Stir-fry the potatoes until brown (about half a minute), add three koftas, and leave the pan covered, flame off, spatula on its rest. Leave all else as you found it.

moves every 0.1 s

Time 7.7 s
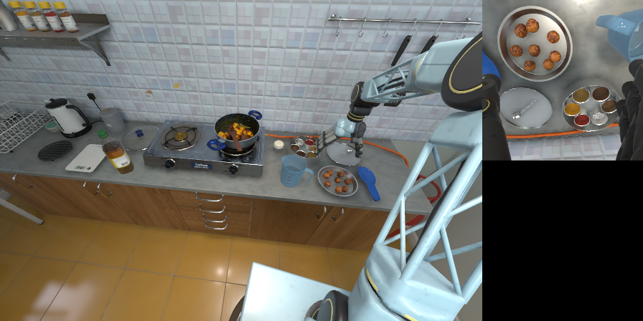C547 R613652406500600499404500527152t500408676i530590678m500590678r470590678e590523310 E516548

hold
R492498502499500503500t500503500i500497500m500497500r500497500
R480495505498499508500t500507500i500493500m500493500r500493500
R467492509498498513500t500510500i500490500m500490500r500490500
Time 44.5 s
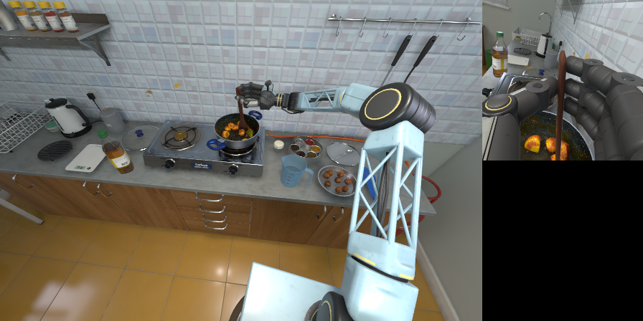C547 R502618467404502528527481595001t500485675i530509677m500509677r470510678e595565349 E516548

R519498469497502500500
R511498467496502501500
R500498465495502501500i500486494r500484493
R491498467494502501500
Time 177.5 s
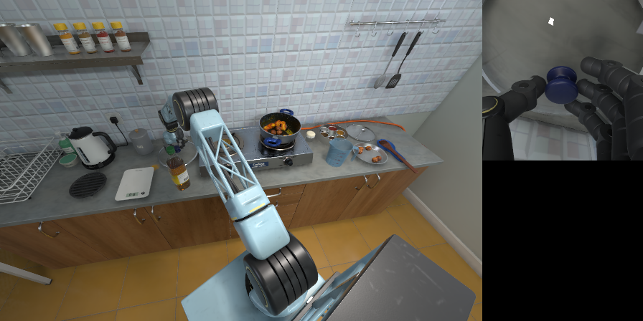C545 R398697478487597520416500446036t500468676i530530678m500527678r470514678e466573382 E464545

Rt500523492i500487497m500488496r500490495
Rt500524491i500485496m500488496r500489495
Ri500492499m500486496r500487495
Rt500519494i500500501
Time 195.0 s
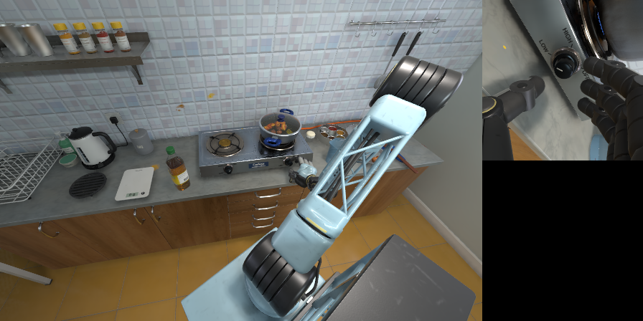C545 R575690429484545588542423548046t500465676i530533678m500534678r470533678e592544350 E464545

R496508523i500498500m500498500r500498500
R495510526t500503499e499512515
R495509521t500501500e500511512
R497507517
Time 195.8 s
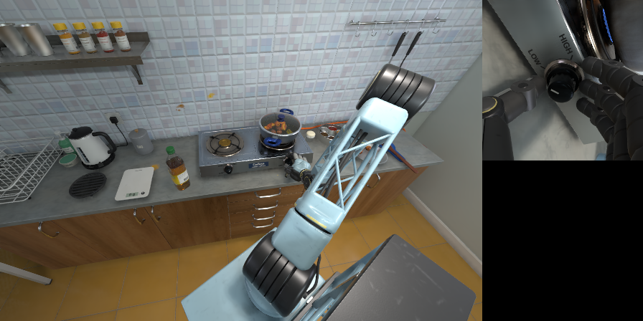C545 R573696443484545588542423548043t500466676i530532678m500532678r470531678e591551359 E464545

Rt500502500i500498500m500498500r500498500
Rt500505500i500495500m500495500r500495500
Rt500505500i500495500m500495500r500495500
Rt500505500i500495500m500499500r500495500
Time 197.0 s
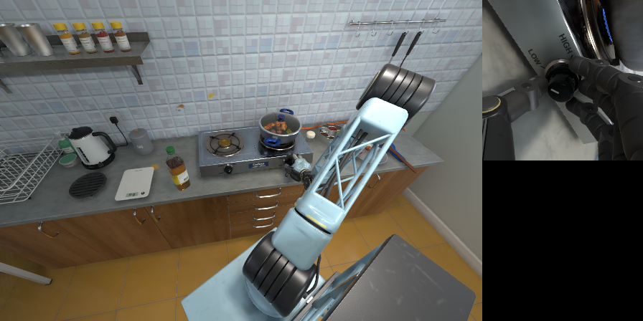C545 R573696443484545588542423548037t500470676i530516678m500530679r470515678e591551358 E464545

Ri500495500r500494500
Ri500495500r500494500
Ri500495500r500494500
Ri500495500
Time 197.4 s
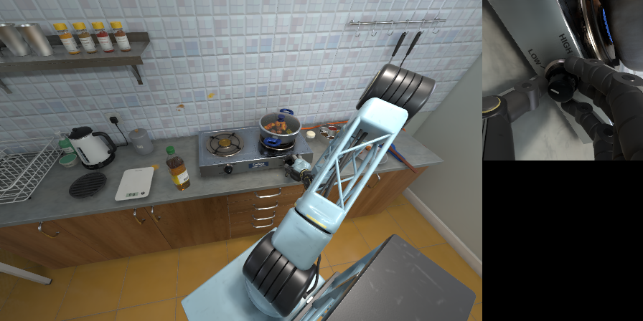C545 R573696443484545588542423548037t500470676i530510678m500530679r470509678e591551358 E464545

Rt500512496i500495497m500493498r500495497
Rt500523491i500491495m500487496r500491495
Rt500531486i500488493m500482494r500487493
Rt500528488
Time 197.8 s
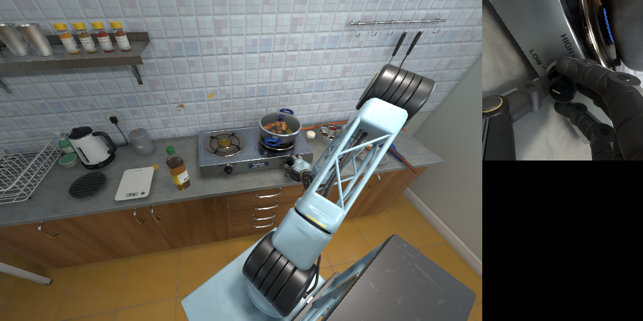C545 R573696442484545588542423548032t500475675i530499672m500530678r470498673e591551359 E464545

Rt500527488m500479494
Ri500497500
R501497501499501501500r500499500
R501497501498504509500
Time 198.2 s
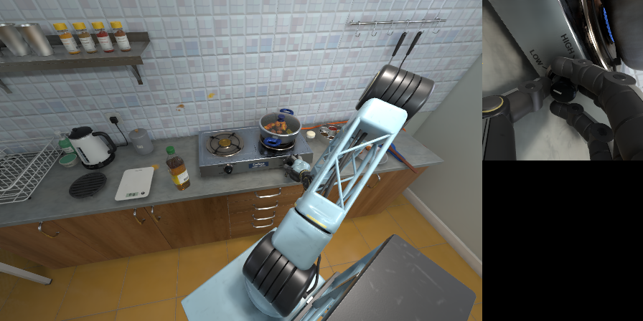C545 R573696442484545588544424547032t500476675i530495672m500531678r470494671e591552359 E464545

R501497501496509519500m500478494e514501489
R501497501494515530500t500527489m500477494r500499500
R502497501492520539500e528506477
R502497502492522544500
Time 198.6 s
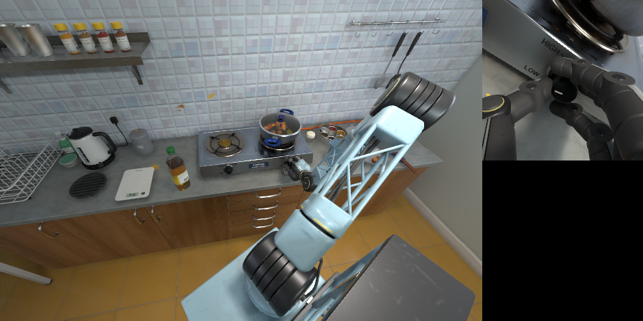C545 R572697442484545588583458537030t500477675i530495672m500530678r470493671e600554353 E464545

R503497502492523545500t500525489m500476493e534512470
R503497502491523545500
R504497502491523545500e536518467
R504498503492522545500t500528487i500498499m500481495r500498500e538523466
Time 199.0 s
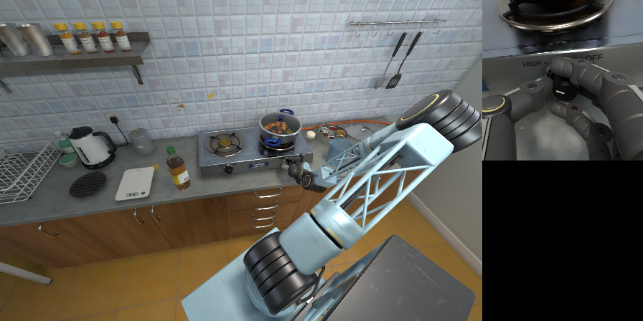C545 R572696442484546587597522506026t500478674i530495672m500528678r470493671e613560342 E464545

R504498503493522544500t500527487e538527465
R505499503493521540500e531524470
R505499502494519536500t500525488m500479494e519516481
R505500502494517534500m500478493e507506492
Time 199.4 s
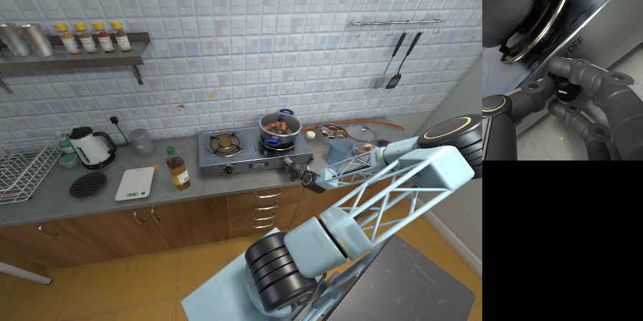C545 R572695443484545588569569477026t500480674i530493671m500529679r470491671e625568332 E464545

R505501501494517534500t500524489e501501498
R505502501494518533500e501501500
R505502501494518533500e504504497
R505503500493518533500e501501499
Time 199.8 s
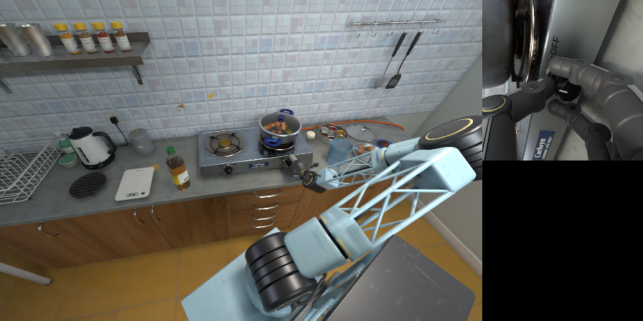C545 R572695443483545588522589459026t500480674i530493671m500529679r470491671e625569331 E464545

R504503500493518533500e500500500
R503503500493518534500e499500501
R503504500493518535500e500501501
R502504499493517532500m500477492e501500500
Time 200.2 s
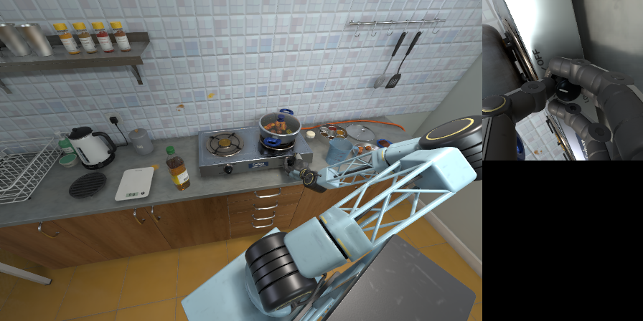C545 R573695443483544588468582452026t500480673i530493671m500529679r470491671e625569331 E464545

R501504499494514527500t500523490e499499503
R501504499495510518500e497498504
R501504499e498499503
R501504499498502503500e499501502
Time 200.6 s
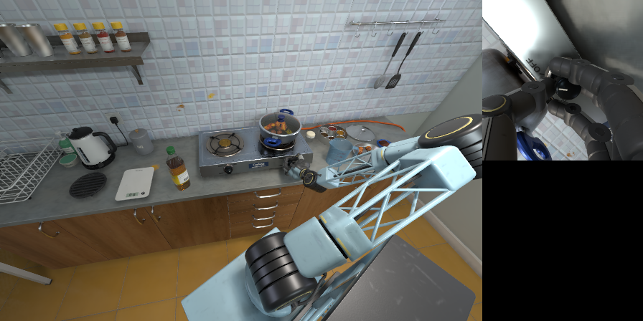C545 R573695443484545588447571454026t500481673i530493671m500529679r470491671e625568331 E464545

Rm500477492
hold
Rm500476492
Rt500522490
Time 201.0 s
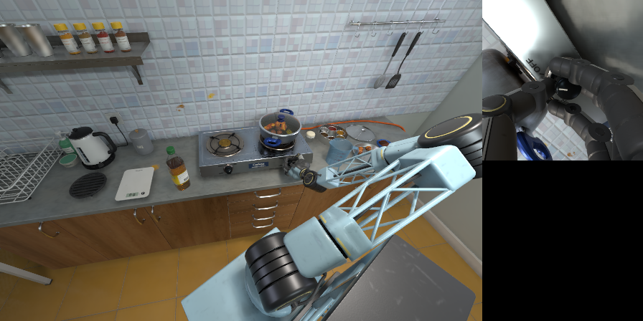C545 R573695443484545588447571454025t500481673i530493671m500529679r470491671e624568331 E464545

hold
hold
hold
hold
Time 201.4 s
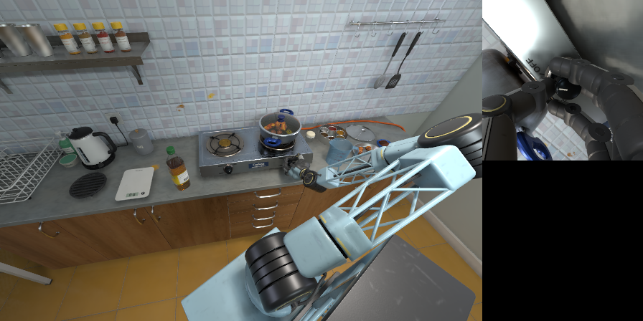C545 R573695443484545588447571454025t500481673i530493671m500529679r470491671e624568331 E464545

hold
hold
hold
Rt500522491
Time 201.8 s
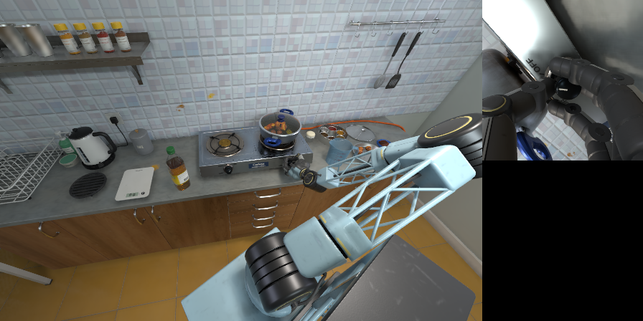C545 R573695443484545588447571454025t500481673i530493671m500529679r470491671e624568331 E464545

Rt500518493m500480494
Rt500507498m500492498
Rt500500499m500501500
Rt500499500i500501500r500501500
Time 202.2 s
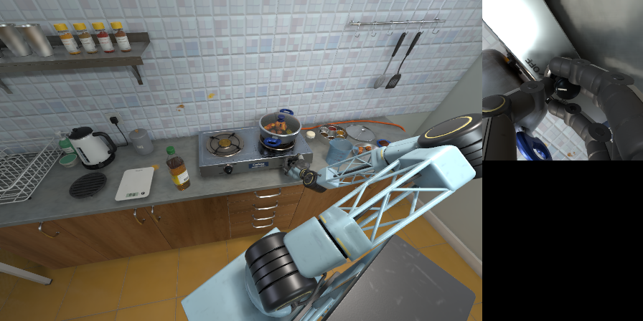C545 R573695443484545588447571454029t500478674i530493671m500530679r470491671e624568331 E464545

Ri500502500m500501500r500502500
Rt500501500m500501500
Rt500499500i500504501m500503500r500503501
Rt500494500i500511503m500506500r500511503
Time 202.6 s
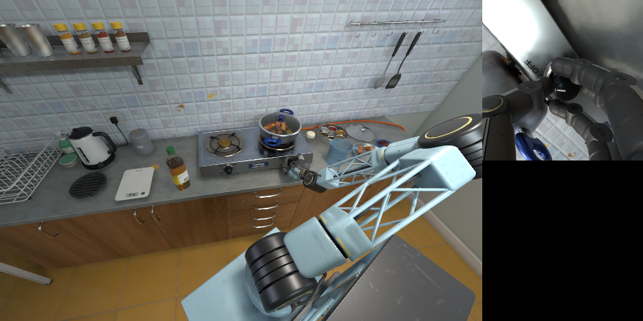C545 R573695443484545588446570454033t500476674i530496671m500532679r470494672e625568331 E464545

Rt500487501i500521505m500508500r500520505
R500502500500500500500t500482501i500526505m500509499r500527505
Rt500482501i500523504m500507499r500528504
R500500500t500492501i500519502m500504499r500522502
